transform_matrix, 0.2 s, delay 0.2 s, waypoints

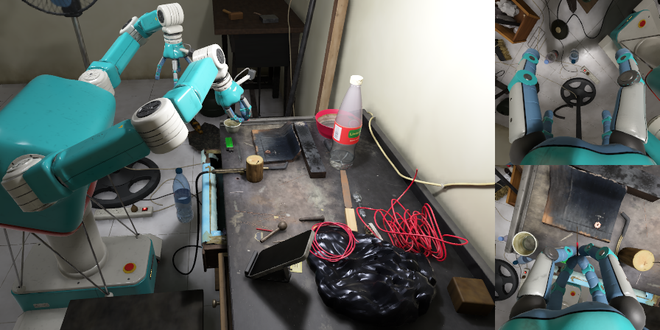R 605 43 126, 42 12 -90, -40 -86 -30, 5, tips 0 -12 123, 12 0 123, 0 7 122, -7 0 122. L 392 341 146, 0 0 -100, 0 -100 0, 126, tips 0 73 123, 73 0 123, 0 -73 123, -73 0 123. Camera 528 -922 647, 8 81 -59, 100 -10 0
right matrix: 0.814 -0.401 0.420 0.605 -0.488 -0.864 0.123 0.043 0.313 -0.305 -0.899 0.126; gripper: 0.005; thumb: 0.000 -0.012 0.123; index: 0.012 0.000 0.123; middle: 0.000 0.007 0.122; ring: -0.007 0.000 0.122
left matrix: 1.000 0.000 -0.002 0.392 0.000 -1.000 -0.001 0.341 -0.002 0.001 -1.000 0.146; gripper: 0.126; thumb: 0.000 0.073 0.123; index: 0.073 0.000 0.123; middle: 0.000 -0.073 0.123; ring: -0.073 0.000 0.123

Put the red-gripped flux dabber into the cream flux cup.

right matrix: 0.936 -0.126 0.329 0.570 -0.208 -0.951 0.228 0.125 0.285 -0.282 -0.916 0.122; gripper: 0.000; middle: 0.000 -0.002 0.117; ring: 0.002 0.000 0.117
left matrix: 1.000 0.000 -0.001 0.392 0.000 -1.000 0.000 0.341 -0.001 0.000 -1.000 0.146
